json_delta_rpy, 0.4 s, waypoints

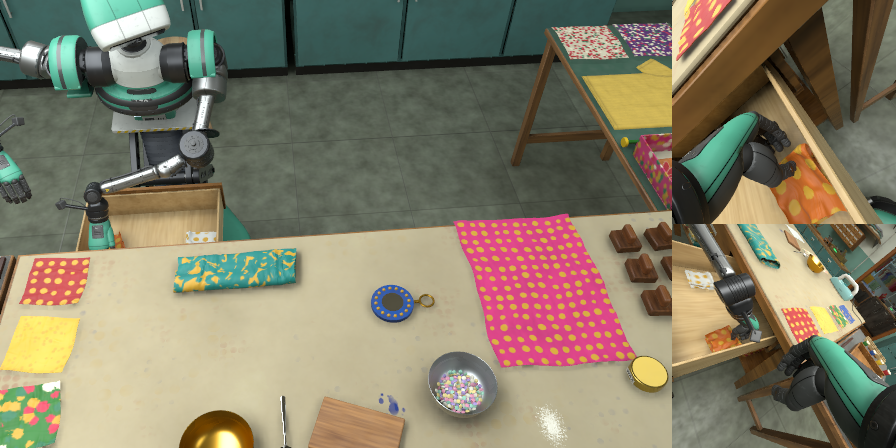R 394 -340 952, 0 1 -100, 82 57 1, 23, tips 15 28 124, 21 65 125, 4 66 125, -12 66 122, -28 68 109. L 459 -158 725, -22 0 -98, -98 1 22, 22, tips 15 -28 124, 21 -66 125, 4 -66 125, -13 -66 121, -28 -68 109. Base. Camera 1759 421 2270, -66 8 -75, 10 99 1

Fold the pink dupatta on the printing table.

{"right": {"position": {"x": -0.2, "y": 0.1, "z": -0.1}, "thumb": {"thumb_x": -0.2, "thumb_y": -0.8, "thumb_z": 0.3}, "index": {"index_x": -0.2, "index_y": 0.4, "index_z": 0.1}, "middle": {"middle_x": 0.0, "middle_y": 1.0, "middle_z": 0.1}, "ring": {"ring_x": 0.4, "ring_y": -0.1, "ring_z": 0.5}, "little": {"little_x": 0.2, "little_y": -0.5, "little_z": 0.0}}, "left": {"position": {"x": 13.0, "y": 0.1, "z": -0.4}, "rotation": {"roll": -0.1, "pitch": -7.2, "yaw": 0.0}, "grip": 0.24, "thumb": {"thumb_x": 0.0, "thumb_y": -0.3, "thumb_z": -0.2}, "index": {"index_x": 0.0, "index_y": 0.1, "index_z": 0.0}, "middle": {"middle_x": 0.0, "middle_y": -0.5, "middle_z": 0.3}, "ring": {"ring_x": 0.0, "ring_y": -0.2, "ring_z": 0.0}, "little": {"little_x": -0.6, "little_y": 0.0, "little_z": 0.4}}, "base": {"forward": 0.0, "left": 0.1, "turn_left": 0.0}}
